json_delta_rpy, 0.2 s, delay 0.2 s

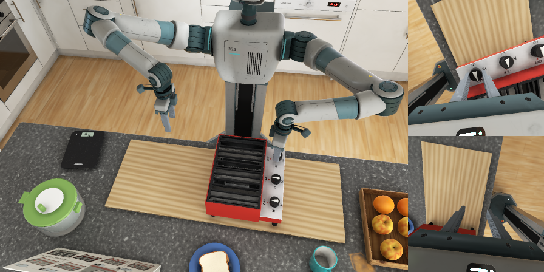R 465 -272 1162, 0 0 -100, -100 0 0, 65. L 500 178 1069, 0 0 -100, 98 -20 0, 36. Base. Camera 1288 76 2193, -59 -15 -79, -18 98 -5

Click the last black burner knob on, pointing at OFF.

{"left": {"position": {"x": 0.1, "y": -0.1, "z": -0.7}, "grip": 0.18}}
